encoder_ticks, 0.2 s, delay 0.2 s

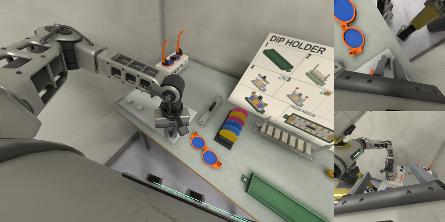R joints 30 59 13 112 -38 86 -51, 323 -229 407, 0 98 -21, 97 5 23, 110. L joints 82 32 -105 119 -96 73 -69, 299 73 32, -16 -7 -98, -42 91 1, 21. Torso joints 398. Base. Head 19 54. Camera 109 24 461, 55 19 -81, 33 -94 0
2386,2725,2191,3327,1617,3032,1472,110,2977,2417,855,3396,955,2880,1266,21,398,0,0,2048,2266,2667

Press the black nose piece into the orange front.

2386,2725,2192,3327,1617,3032,1472,110,2965,2417,848,3391,939,2869,1264,21,398,0,0,2048,2265,2666
